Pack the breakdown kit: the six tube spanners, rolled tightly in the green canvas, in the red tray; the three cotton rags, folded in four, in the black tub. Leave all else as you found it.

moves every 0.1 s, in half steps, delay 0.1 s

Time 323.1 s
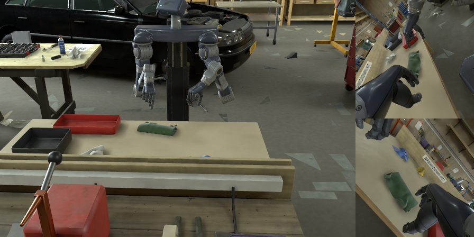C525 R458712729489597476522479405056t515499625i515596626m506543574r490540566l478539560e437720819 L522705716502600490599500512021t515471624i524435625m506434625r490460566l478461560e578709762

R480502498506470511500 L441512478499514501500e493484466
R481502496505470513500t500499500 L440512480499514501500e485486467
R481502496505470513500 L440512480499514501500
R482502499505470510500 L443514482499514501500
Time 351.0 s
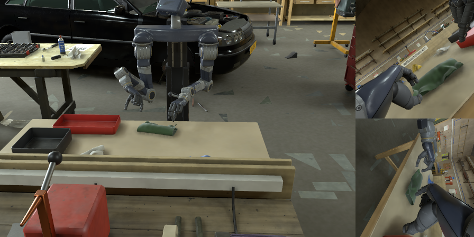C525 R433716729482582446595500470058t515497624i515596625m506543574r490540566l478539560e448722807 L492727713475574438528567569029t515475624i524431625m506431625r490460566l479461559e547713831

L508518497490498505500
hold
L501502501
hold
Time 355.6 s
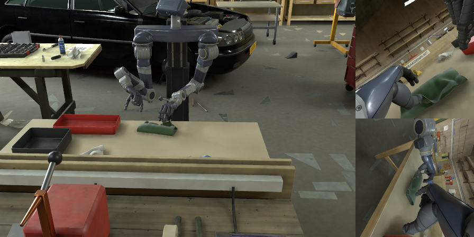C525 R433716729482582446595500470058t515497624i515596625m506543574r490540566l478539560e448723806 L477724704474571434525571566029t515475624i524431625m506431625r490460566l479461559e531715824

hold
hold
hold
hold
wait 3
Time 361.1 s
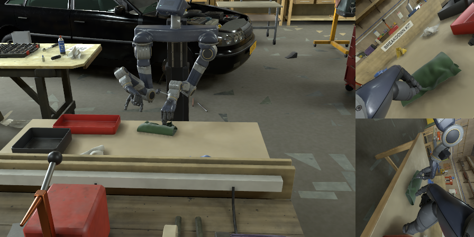C525 R433716729482582446595500470058t515497624i515596625m506543574r490540566l478539560e448722807 L481730705493598480532521592000t515455624i525455624m507450626r490460559l479460553e518714807

L502488504l500499498
L501482501e497500494
L501478501497500500500r500499499l500499499e497500494
L503478500
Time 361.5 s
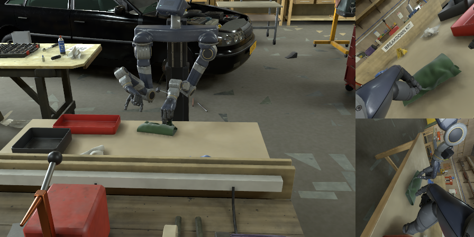C525 R433716729482582446595500470058t515497624i515596625m506543574r490540566l478539560e448722807 L481726705493598479532522592000t515455624i525455624m507450626r490459557l478459551e517714807

L500478500497500500500r500499499
L500480497497500500500r500499499
L500480497
L501478496499500501500r499499499
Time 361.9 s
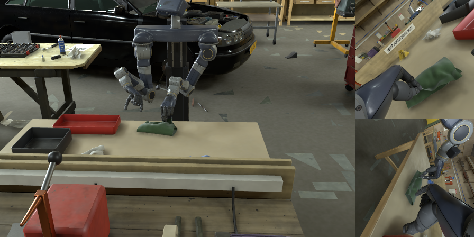C525 R433716729482582446595500470058t515497624i515596625m506543574r490540566l478539560e448722807 L480722705493597478532523592000t515455624i525455624m507450626r490458556l478458551e514713806

L500478494
L498480496499500501500
L498482493
L498482493497500500500
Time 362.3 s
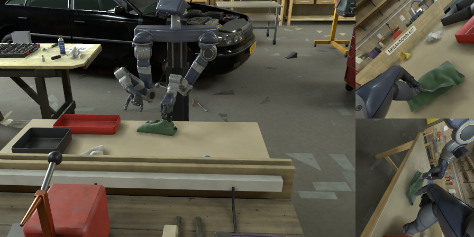C525 R433716729482582446595500470058t515497624i515596625m506543574r490540566l478539560e448722807 L480718703492597477532524592000t515455624i525455624m507450626r489457556l478458551e510711805

L500480494
L500480494
L500484494
L500488497
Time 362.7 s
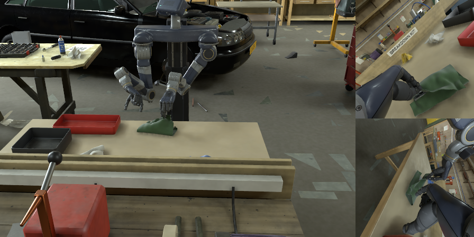C525 R433716729482582446595500470058t515497624i515596625m506543574r490540566l478539560e448722807 L479714701492597476532525591000t515455624i525455624m507450626r489457556l478458551e507708803

L501492499
L500494500499500501500
hold
hold
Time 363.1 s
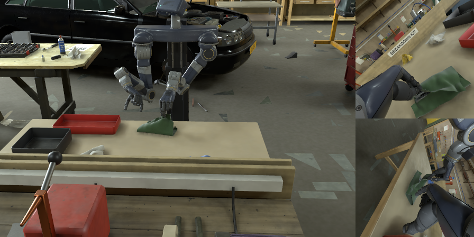C525 R433716729482582446595500470058t515497624i515596625m506543574r490540566l478539560e448722807 L479713701492597476532526591000t515455624i525455624m507450626r489457556l478458551e506708803

hold
hold
hold
L504500501
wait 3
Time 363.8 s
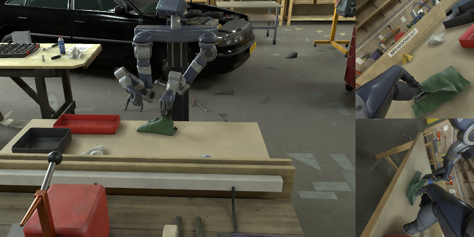C525 R433716729482582446595500470058t515497624i515596625m506543574r490540566l478539560e448722807 L479713701491597476532526591000t515455624i525455624m507450626r489457556l478458551e506708803

R516502501497500500500t500503500i500498500
R530506500496500502500t500510501i500491501m500500499r500500499l501500499
R543510501494500503500t500504501i500497501m500501500r499500500l501500500
R550512499493500502500t500510501i500490501m500500499r500500499l500500499
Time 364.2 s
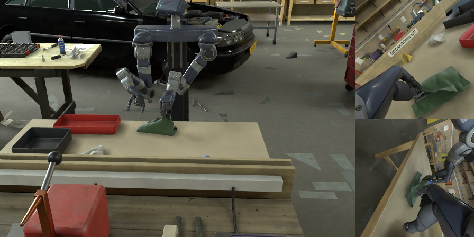C525 R438718729481581444595501470048t515504625i515591626m506543573r490540565l479539559e446722815 L479713701492597476532526591000t515455624i525455624m507450626r489457556l478458551e506708803

R552514499493498502500t500497499i500503499m500500501r500500501l500500501
R552514499493498502500t500496499
R552514497493500502500i500506499
R552514494492500500500
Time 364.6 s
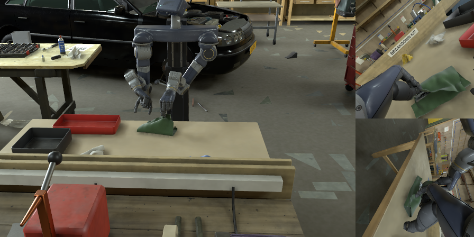C525 R449721728481578440595501470052t515501624i515593625m506543574r490540566l479539560e441718827 L479713701491597476532526591000t515455624i525455624m507450626r489457556l478458551e506708803

R551514489492500500500
R549516485493500502500
R550516484494498503500
R550516484494498503500
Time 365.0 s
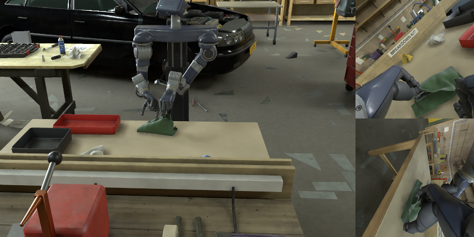C525 R460725724480575436596501470053t515501624i515593625m506543574r490540566l479539560e437717830 L479713701491597476532526591000t515455624i525455624m507450626r489457556l478458551e506708803

R549516485494500500500
R547516484494500500500
R547518484493500502500
R545520481
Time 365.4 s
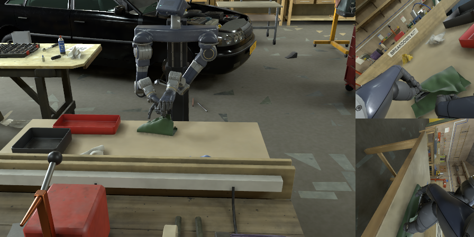C525 R470729720479572433595501470053t515501624i515593625m506543574r490540566l479539560e435718827 L479713701491597476532526591000t515455624i525455624m507450626r489457556l478458551e506708803

R537522480
R529524478
R519520482
R512512490
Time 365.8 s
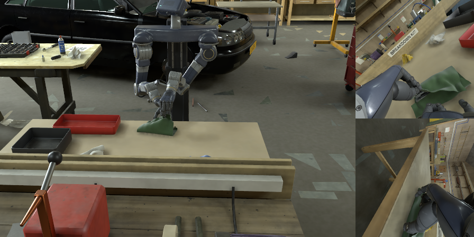C525 R477734715479571433595500470053t515501624i515593625m506543574r490540566l479539560e436719823 L479713701491597476532526591000t515455624i525455624m507450626r489457556l478458551e506708803

R507506495
hold
hold
hold
R501498499
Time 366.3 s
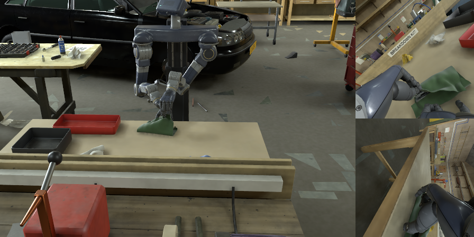C525 R477735714479571433595500470053t515501624i515593625m506543574r490540566l479539560e437720822 L479713701491597476532526591000t515455624i525455624m507450626r489457556l478458551e506708803

R500498494
R497498492497500500500
R497496489
R497494489
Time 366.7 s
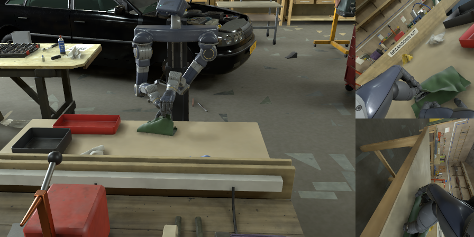C525 R477734712479570432596500470053t515501624i515593625m506543574r490540566l479539560e438720821 L479713701491597476532526591000t515455624i525455624m507450626r489457556l478458551e506708803

R497492489
R497492489
R498492490
R498492490
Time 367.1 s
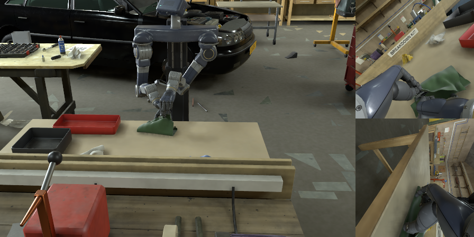C525 R476733710479570432596500470053t515501624i515593625m506543574r490540566l479539560e439721818 L479713701491597476532526591000t515455624i525455624m507450626r489457556l478458551e506708803

R497490492
R497490492
R498490493
R500492494
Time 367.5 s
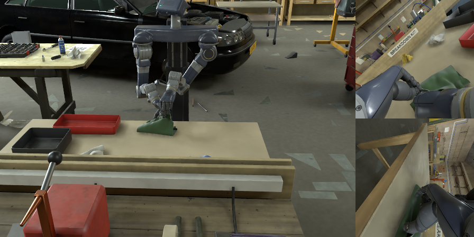C525 R475731707479570432595500470053t515501624i515593625m506543574r490540566l479539560e440721816 L479713701491597476532526591000t515455624i525455624m507450626r489457556l478458551e506708803

hold
R501496499 Lt503476489i495509496m498514493
Lt503475488m498514492
Lt503474487i494510495m498515491
R501498501
Rl500500499
hold
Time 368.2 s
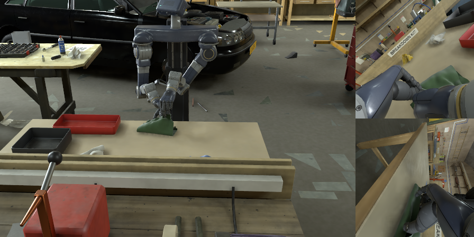C525 R475730707479570432596500470053t515501624i515593625m506543574r490540566l479539559e441721815 L479713701491597476532525591000t515454624i525455624m506450626r489457556l478458551e506708802

R503498503 L501498501
R503498506499500501500 L500496497501500499500
R505500510 L498492493504500498500
R506500514496500502500l500500501 L497490489504500498500t503478490i495508496m499513493
R508500515493500502500 L497488486506502497500t502487494i497504498m500509495e467474480
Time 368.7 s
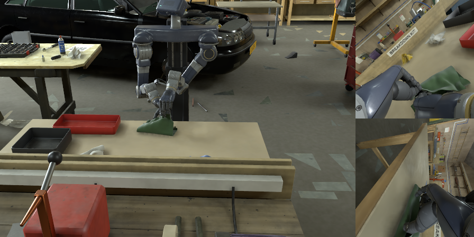C525 R476730708478569431596500470053t515501624i515593625m506543574r490540566l479539559e440721817 L479712699492597479532523592000t515455624i525455624m506450626r489457556l478458551e502706800

R506502517493500502500 L498486485506500497500t501489495i497504498m500508496e461466480
R506504514493500502500 L497486486506500497500e465468482
R508508512 L497490489504500498500t501488496e478478485
R505512510497500503500 L498494493
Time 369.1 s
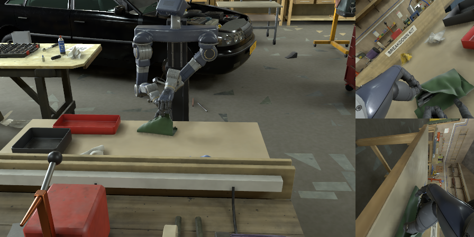C525 R477731711478565428596500470053t515501624i515593625m506543574r490540566l479539560e437720821 L478709696494598483533518593000t516455624i524453625m507450626r489457556l478458551e495699796

R503514506499500501500 L501496499
R503514506
R502510504
R501506501
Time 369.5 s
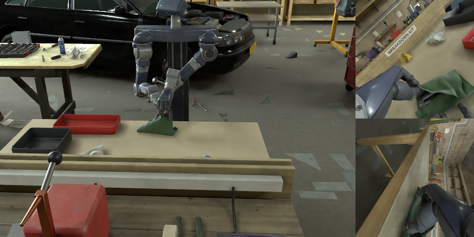C525 R477734712477565427596500470053t515501624i515593625m506543574r490540566l479539560e436719823 L478709696494598483533518593000t516455624i525452625m507449626r489457556l478458551e495699796

R501504501
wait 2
R501498501
hold
R501498499
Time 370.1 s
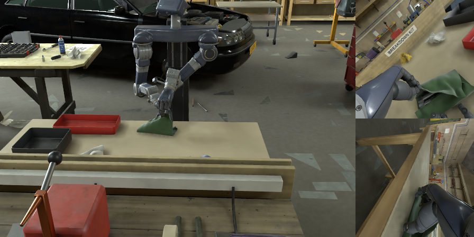C525 R477735712477565427596500470053t515501624i515593625m506543574r490540566l479539560e436719823 L478709696494598483533518593000t516455624i525452625m507449626r489457556l478458551e495699796

R500498497
R498498493
R498498490
R498498490
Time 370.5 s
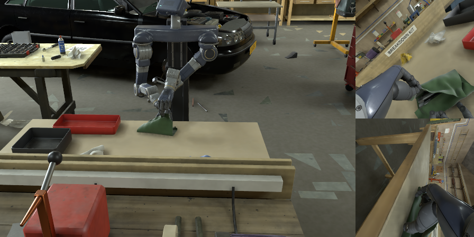C525 R477735710478565427596500470053t515501624i515594625m506543574r490540566l479539560e437720822 L478709696494598483533518593000t516455624i525452625m507449626r489457556l478458551e495699796

R497500492499500501500
R495498490
R497496489
R500494492
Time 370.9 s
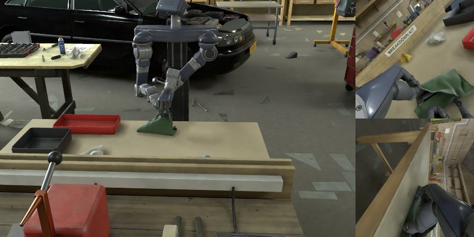C525 R476734708477564427596500471053t515501624i515594625m506543574r490540566l479539560e438720820 L478709696494598483533518593000t516455624i525452625m507449626r489457556l478458551e495699796

R500492494
R498488496i500499500
R500486497
R500486497
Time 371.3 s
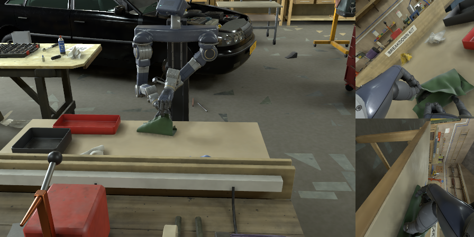C525 R475732706477564427596500471053t515501624i515593625m506543574r490540566l479539560e439721818 L478709696494598483533518593000t516455624i525452625m507449626r489457556l478458551e495699796

R500488497
R498488496
R498488496
R500490497
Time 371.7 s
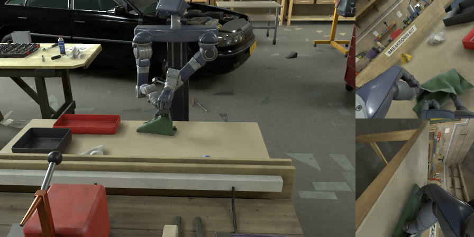C525 R475730705477564427596500470053t515501624i515593625m506543574r490540566l479539560e440721817 L478709696494598483533518593000t516455624i525452625m507449626r489457556l478458551e495699796

R501494499
hold
R501498501
hold
hold
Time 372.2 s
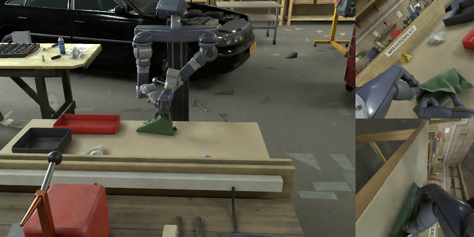C525 R475729705477564427596500470053t515501624i515593625m506543574r490540566l479539560e440721816 L478709696494598483533518593000t516455624i525452625m507449626r489457556l478458551e495699796

hold
hold
hold
hold
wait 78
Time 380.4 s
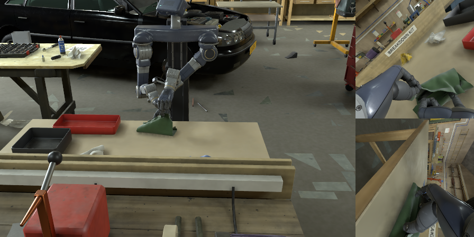C525 R475729705477564427596500470053t515501624i515593625m506543574r490540566l479539560e440721816 L478709696494598483533518593000t516455624i525452625m507449626r489457556l478458551e495699796

hold
hold
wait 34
R502496504497500500500 L500498497503500500500
R502494504493500502500 L498496493
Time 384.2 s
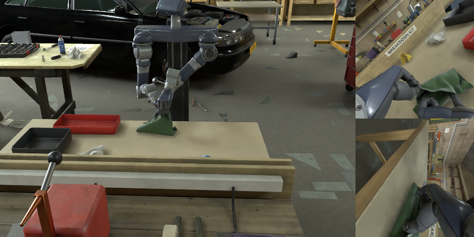C525 R475729705477564427596500470053t515501624i515593625m506543574r490540566l479539560e440721816 L478709696494598483533518593000t516455624i525452625m507449626r489457556l478458551e495698795

R500492506490500502500 L497496486504500498500
R499490507489500503500 L496496483504500498500
R499492507487500505500 L496496483504500498500
R499492504489500503500 L496496483504500498500
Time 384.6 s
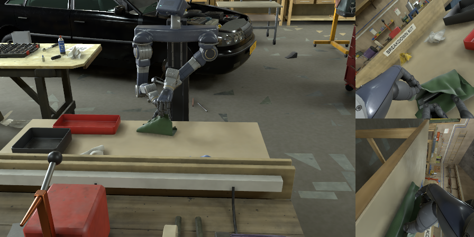C525 R474727706476558422596500470053t515501624i515593625m506543574r490540566l479539560e438720820 L477709692495599487533514593000t516455624i525452625m507449626r489457556l478458551e492695791

R500492500492500503500 L496494483506500500500
R498492496493500502500 L496496483506500500500
R497492489 L496496483504500498500e484474482
R495496485 L497498486e478466491
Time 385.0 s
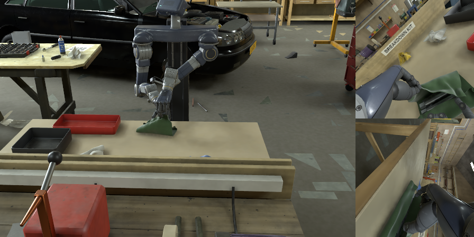C525 R474725705475553419596499470053t515501624i515593625m506543574r490540566l479539560e438720821 L476708688496600491533510594000t516455624i525452625m507449626r489457556l478458551e489690786

R497500486 L497498492501500499500e480468495
R498506493 L498498496e487478496
R500506497
R501506499
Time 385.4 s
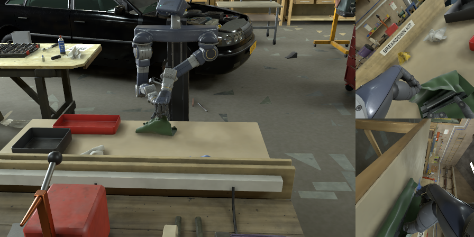C525 R473726702475553419596499470053t515501624i515593625m506543574r490540566l479539560e439720819 L475708686497600492533508594000t516455624i525452625m507449626r489457556l478458551e486685786

hold
hold
hold
L501498501501500501500
hold
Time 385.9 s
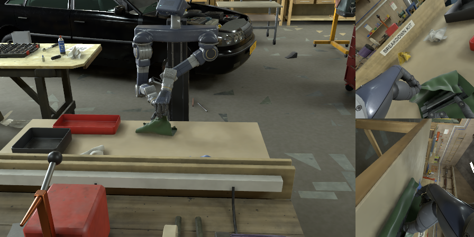C525 R473727702475553419595499470053t515501624i515593625m506543574r490540566l479539560e439720819 L475708686497600492533508594000t516455624i525452625m507449626r489457556l478458551e486685786

hold
hold
R502492504507500498500 L506500508496500502500
R502486507513500498500 L510500512493500502500
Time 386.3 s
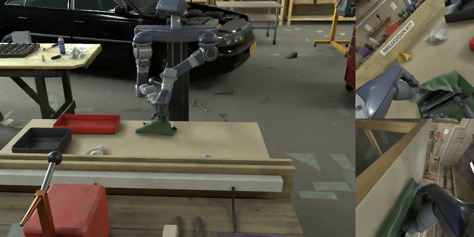C525 R473727702475553419596500470053t515501624i515593625m506543574r490540566l479539560e439721818 L475708686497600492533508594000t516455624i525452625m507449626r489457556l478458551e486686787

R503484511514500497500 L515500516492500503500
R506486517511500497500 L516502521490498505500
R508492521507500498500 L515502522489498503500
R508498524 L514500524489500503500
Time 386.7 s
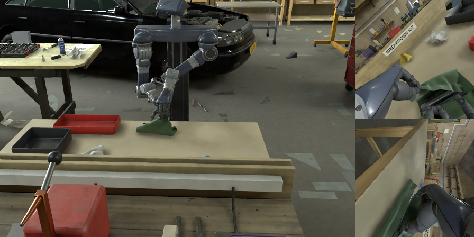C525 R473724704477561424596500470053t515501624i515593625m506543574r490540566l479539560e440721816 L477708689494599485532516593000t516455624i525452625m507449626r489457556l478458551e489691793

R508504524 L514500524489500503500
R509506522 L514502524490500505500
R509510522 L512502522490500505500
R506514520 L511502521489500503500
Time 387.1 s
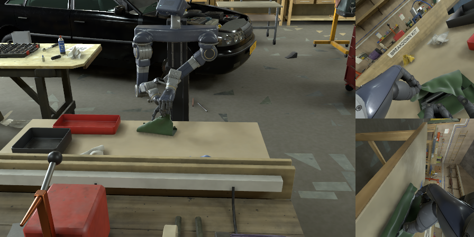C525 R475725709477562425596500470053t515501624i515593625m506543574r490540566l479539560e437720821 L480709694492597477532524592000t516455624i525452625m507449626r489457556l478458551e493696800

R506516517 L509500519489500503500
R506518514 L511500518492500503500
R505522510 L511500518492500503500
R503524508 L508498518492500503500
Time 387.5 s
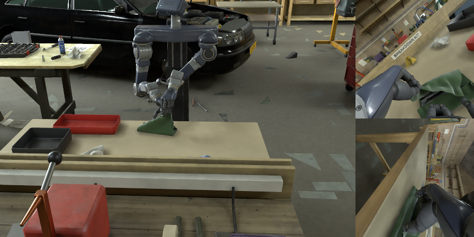C525 R476729712477562425596500470053t515501624i515593625m506543574r490540566l479539560e435719825 L482709697489595470531532590000t516455624i525452625m507449626r489457556l478458551e499701806

R502522504 L506498514493500502500
R500518500 L505496510496500502500
R500514497 L503496508
R501508499 L503498506497500500500
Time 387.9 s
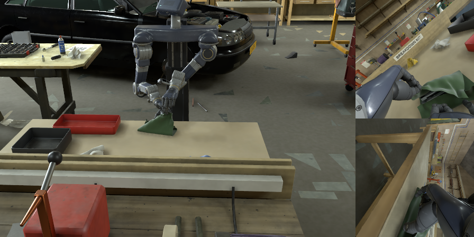C525 R476734713477562425596500470053t515501624i515593625m506543574r490540566l479539560e435718826 L482708700487593466530536588000t516455624i525452625m507449626r489457556l478458551e502703809

R501504501
hold
hold
hold
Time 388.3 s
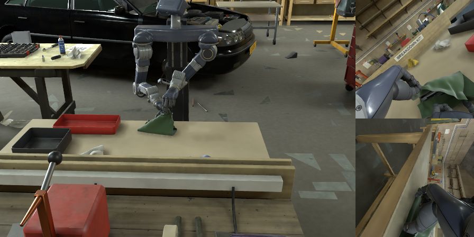C525 R476735712477562425596500470052t515501624i515593625m506543574r490540566l479539560e435718826 L483708700487593465530537588000t516455624i525452625m507449626r489457556l478458551e502704810

L503496506
L505494510
Rt500499500 L506492511497500500500
L506490511
L505488513499500501500
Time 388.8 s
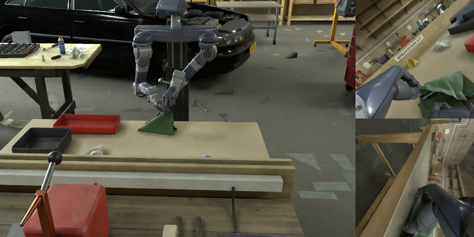C525 R476735712477562425596500470053t515500624i515593625m506543574r490540566l479539560e435718826 L483707702488592464530538587000t516455624i525452625m507449626r489457556l478458551e503704811

L505488513497500503500
L506490511
L505490510497500500500
L505492507
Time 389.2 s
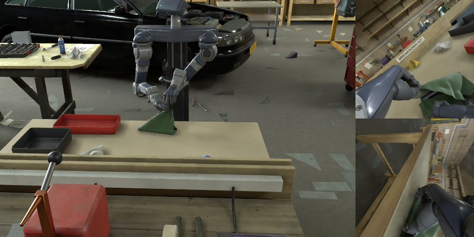C525 R476735712477562425596500470053t515500624i515593625m506543574r490540566l479539560e435718826 L484705704486592463530540587000t516455624i525452625m507449626r489457556l478458551e504705813

L505494507
Rt500501500
hold
hold
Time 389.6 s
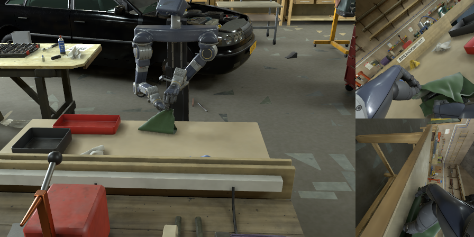C525 R476735712477562425596500470053t515500624i515593625m506543574r490540566l479539560e435718826 L484704704486592462530540586000t516455624i525452625m507449626r489457556l478458551e505705813

hold
hold
hold
hold
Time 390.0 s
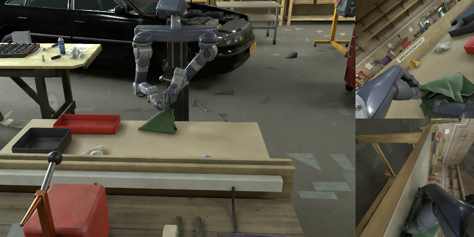C525 R476735712477562425596500470052t515501624i515593625m506543574r490540566l479539560e435718826 L484704704486592462530540586000t516455624i525452625m507449626r489457556l478458551e505705813

hold
hold
hold
Rt501499500
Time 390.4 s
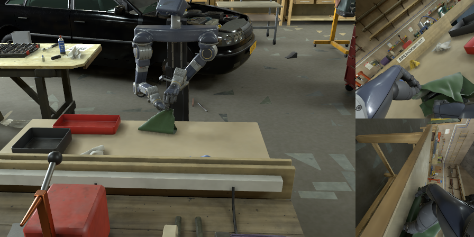C525 R476735712477562425596500470052t515501624i515593625m506543574r490540566l479539560e435718826 L484704704486592462530540586000t516455624i525452625m507449626r489457556l478458551e505705813

hold
hold
hold
hold
hold
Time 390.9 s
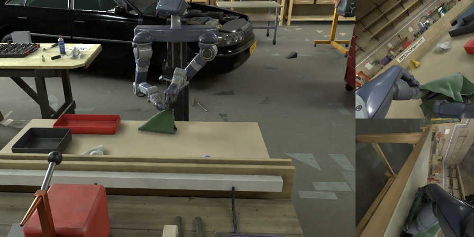C525 R476735712477562425596500470053t515500624i515593625m506543574r490540566l479539560e435718826 L484704704486592462530540586000t516455624i525452625m507449626r489457556l478458551e505705813

hold
hold
hold
Rt499500500
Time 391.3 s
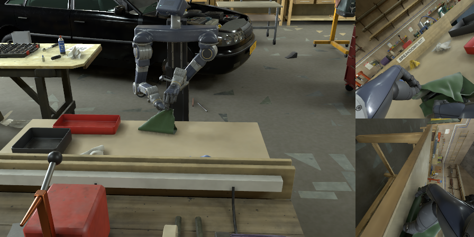C525 R476735712477562425596500470053t515500624i515593625m506543574r490540566l479539560e435718826 L484704704486592462530540586000t516455624i525452625m507449626r489457556l478458551e505705813

hold
hold
hold
hold
